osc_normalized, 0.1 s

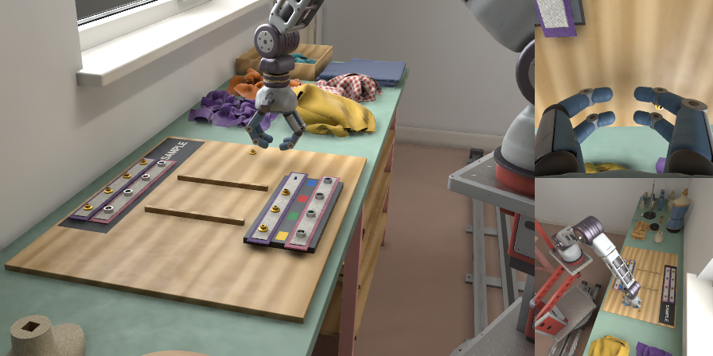R 329 -595 47, 0 1 -100, 48 -88 0, 26, tips 19 -21 131, 18 21 131, -18 20 130, -18 -20 130. Base. Camera 1322 362 581, -65 -64 -41, -71 71 0

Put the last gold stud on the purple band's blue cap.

[-0.014, -0.126, -0.001, 0.000, 0.000, 0.000, 0.59, 0.000, 0.000, 0.000, 0.000, 0.000, 0.000, 0.000, 0.000, 0.000, 0.000, 0.000, 0.000, 0.000, 0.000, 0.000]
